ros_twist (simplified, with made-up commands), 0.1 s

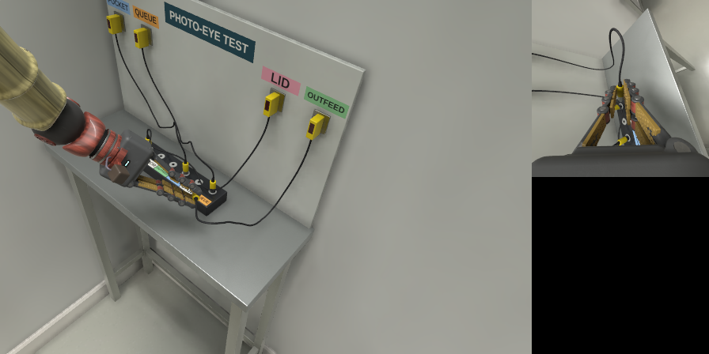R 601 20 113, 42 -65 -63, -62 31 -72, 14. Camera 173 -290 663, 70 24 -68, 43 -89 13

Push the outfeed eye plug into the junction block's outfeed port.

twist: {linear: {x: 0.005, y: 0.143, z: -0.005}, angular: {x: -0.92, y: 0.24, z: 0.96}}
gripper: {position: 0.000}
